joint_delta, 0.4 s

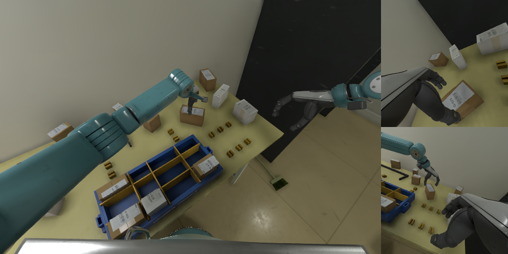R joints 40 64 -30 97 96 -66 -6, 470 -311 217, -19 32 -93, 87 50 0, 56, tips 15 12 124, 21 82 126, 4 82 125. L joints 64 -2 -57 49 27 -59 31, 640 1 113, 0 0 -100, -97 25 0, 71, tips 15 -4 125, 21 -90 126, 4 -90 126. Torso joints 361. Base. Head 1 52. Camera 125 1 611, 62 1 -79, 2 -100 0

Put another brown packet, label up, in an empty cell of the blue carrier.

R500500500500500500500501t500499501i500500500m500500500 L496493499478498519496498t500498500i500501500m500503500 B500500500 E499500
